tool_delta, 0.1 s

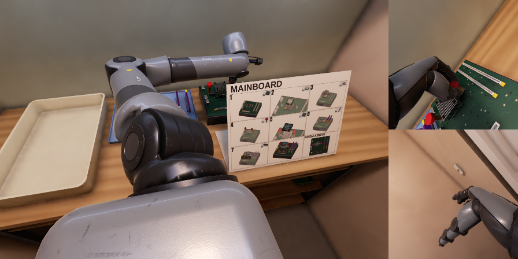R 511 173 -279, 66 4 75, 75 -8 -65, 96, tips 17 -13 122, 29 106 123, 6 107 125, -18 107 121. L 170 459 679, 0 100 -1, -22 -1 -98, 16, tips 18 -30 123, 25 -63 124, 6 -62 124, -13 -40 63. Head 79 49. Camera 579, 0 76 66, 100 0 0

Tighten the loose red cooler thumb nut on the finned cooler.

R499501500500500500500 L500500499501500550485t501474490i499514495m500513494r500500497 E499500
